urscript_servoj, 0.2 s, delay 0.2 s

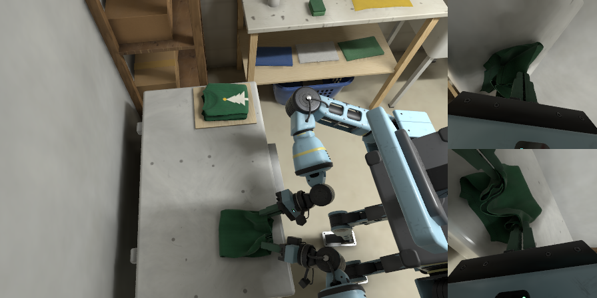R joints 139 25 -106 127 -144 86 38, 552 -57 905, 86 6 -51, 50 -33 80, 5. L joints 135 38 -101 127 33 -61 16, 564 50 917, 78 -38 -50, 58 15 80, 2. Torso joints 286. Base. Camera 691 236 1940, -2 -48 -88, -100 9 -3
servoj([2.4293, 0.4396, -1.8561, 2.2088, -2.5220, 1.5011, 0.6547]) # right
rq_move(243) # right
servoj([2.3539, 0.6608, -1.7643, 2.2139, 0.5791, -1.0680, 0.2816]) # left
rq_move(251) # left
set_torso([0.286])
set_base([0.000, 0.000, 0.0000])

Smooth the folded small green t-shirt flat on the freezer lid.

servoj([2.4427, 0.4326, -1.8779, 2.2180, -2.5259, 1.4998, 0.6790]) # right
rq_move(239) # right
servoj([2.3417, 0.6552, -1.7672, 2.2245, 0.5542, -1.0832, 0.2933]) # left
rq_move(254) # left
set_torso([0.282])
